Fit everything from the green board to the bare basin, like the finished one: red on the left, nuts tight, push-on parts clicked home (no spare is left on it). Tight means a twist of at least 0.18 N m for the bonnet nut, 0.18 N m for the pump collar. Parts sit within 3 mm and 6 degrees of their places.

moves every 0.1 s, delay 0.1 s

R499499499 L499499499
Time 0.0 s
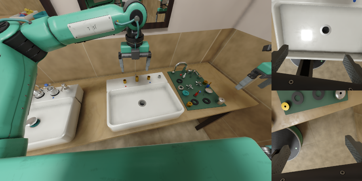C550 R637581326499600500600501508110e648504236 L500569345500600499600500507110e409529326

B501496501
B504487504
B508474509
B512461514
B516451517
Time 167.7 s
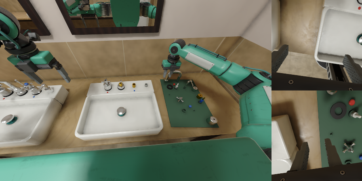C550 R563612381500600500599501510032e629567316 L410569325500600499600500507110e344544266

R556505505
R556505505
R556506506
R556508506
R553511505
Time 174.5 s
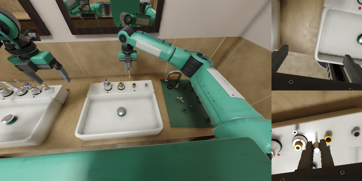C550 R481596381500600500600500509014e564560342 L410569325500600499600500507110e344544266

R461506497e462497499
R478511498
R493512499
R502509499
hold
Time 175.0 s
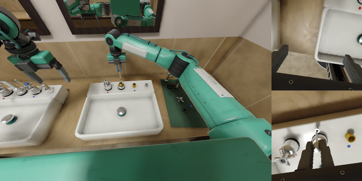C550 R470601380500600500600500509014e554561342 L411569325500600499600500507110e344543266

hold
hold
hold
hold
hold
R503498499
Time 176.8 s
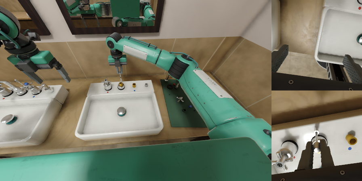C550 R470605381500600500600500509014e555563342 L411569325500600499600500507110e344544266

R501505499
R502505499
R502505499
R502505499
R501505499
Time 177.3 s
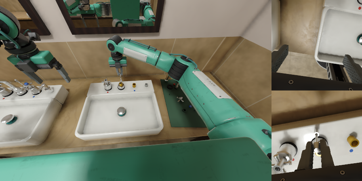C550 R470608381500600500600500509014e555565342 L411569325500600499600500507110e344544266

R501505499
R501505499
R502504499
R502504499
hold
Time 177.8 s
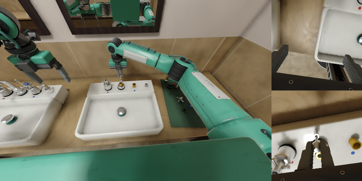C550 R470610381500600500600500509014e555566342 L411569325500600499600500507110e344544266

hold
hold
R501499500500500500500
hold
hold
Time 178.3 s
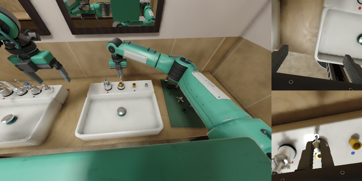C550 R470610381499600500600501509014e555566342 L411569325500600499600500507110e344544266

hold
R501499499501500500516
hold
hold
hold
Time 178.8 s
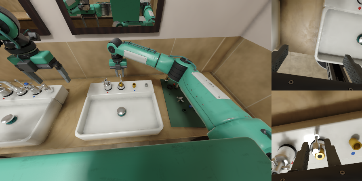C550 R470611381500600501600500509030e555566341 L411569325500600499600500507110e344544266

hold
R502494498
R502487498499500500500
R504474499
R508461500
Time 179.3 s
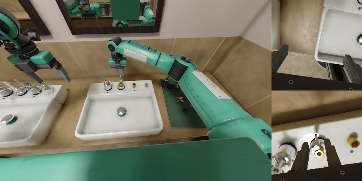C550 R470605381500600500600500509030e555564342 L411569325500600499600500507110e344544266

R524467500
R541485500500500500494
R554503502e546505499
R556511502e549506496
R555514501
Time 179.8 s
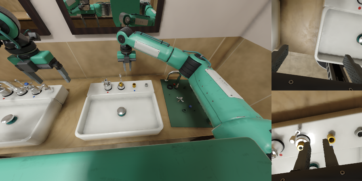C550 R491599382500600500600500509024e574562341 L411569325500600499600500507110e344544266

R552513501
R553513501
R554513501
R555513502
R554514502
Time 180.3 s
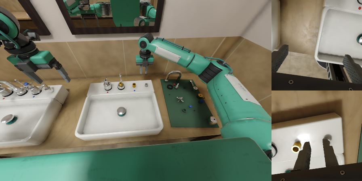C550 R518607383499600500600501509024e598568335 L410569325500600499600500507110e344544266

R553514501e537504483
R554514501e537502481
R553513501
R554513501
R554513502
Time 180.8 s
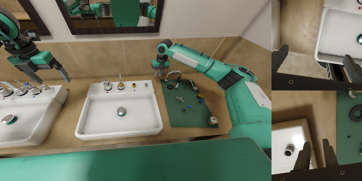C550 R546615385499600500600501509024e617570325 L410569325500600499600500507110e344544266

R553513502
R553513501
R554513501e525498479
R554513502
R553514502
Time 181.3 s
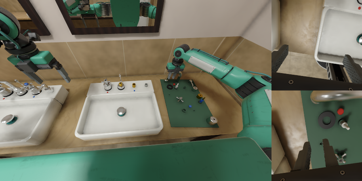C550 R573622387499600500600501509024e632570313 L410569325500600499600500507110e344544266

R547518501500500499500
R538522500
R523521500
R510517499
R501510499
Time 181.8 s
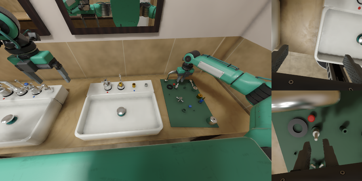C550 R589632388500600500600500509024e637573306 L410569325500600499600500507110e343544266

hold
hold
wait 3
R499499499
R498499499
hold
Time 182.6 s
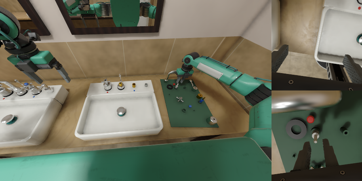C550 R589633388500600500600500509024e636573307 L410569325500600499600500507110e344544266

hold
hold
R500505499
R500512500
R500519500
R501521499
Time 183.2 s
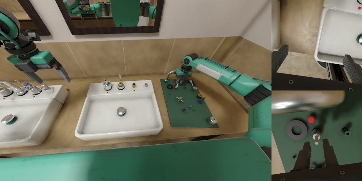C550 R589636388500600500600500509024e636575307 L410569325500600499600500507110e344544266

R501519498
R500512499501500500500
R499506499
hold
hold
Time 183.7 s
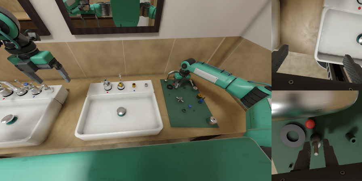C550 R589644388500600500600500509024e635578306 L410569325500600499600500507110e344544266

R500498500500500500476
Re498498503
hold
hold
R500498498
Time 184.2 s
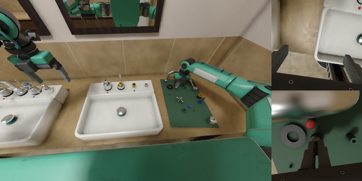C550 R589644388500600500600500509006e635577307 L410569325500600499600500507110e344544266

R500491498
R500484499
R500481499
R500483499
R500489499
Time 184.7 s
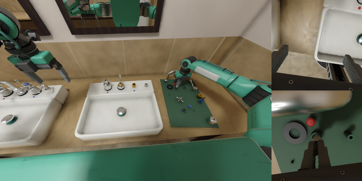C550 R589638388500600500600500509006e636575306 L410569325500600499600500507110e344544266

hold
hold
hold
R500491499
R497483499
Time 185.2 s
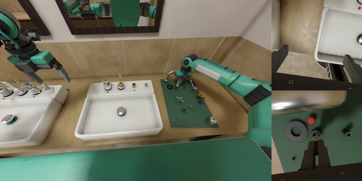C550 R589635388500600500600500509006e636574306 L410569325500600499600500507110e344544266

R483477496
R467477493e491494512
R456479491e487495516
R451483490e483499518
R449485489e480500520
